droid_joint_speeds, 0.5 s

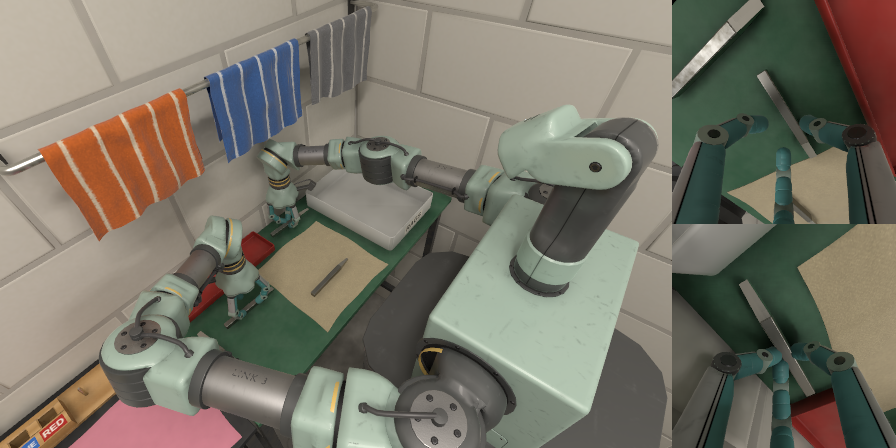R joints 83 7 -96 34 -117 96 60, 670 -135 843, 0 0 -100, -47 88 0, 8, tips 0 -11 144, 15 8 147, -7 0 143. L joints 90 29 -103 91 -118 92 31, 534 140 867, 0 0 -100, 100 -7 0, 40, tips 0 28 146, 24 -14 146, -24 -14 146. Torso joints 348. Base. Camera 49 362 1625, 45 -53 -72, -78 -62 -3

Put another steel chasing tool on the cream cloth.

[0.05, 0.13, 0.00, 0.33, -0.03, 0.03, 0.18, 0.97, 0.000, 0.011, -0.008, -0.014, 0.005, -0.009, 0.015, -0.030, -0.021, 0.00, 0.00, 0.00, 0.00, 0.00, 0.00, 0.00, 0.72, 0.000, 0.000, 0.000, 0.000, 0.000, 0.000, 0.000, 0.000, 0.000, 0.000, 0.000, 0.000, 0.000]
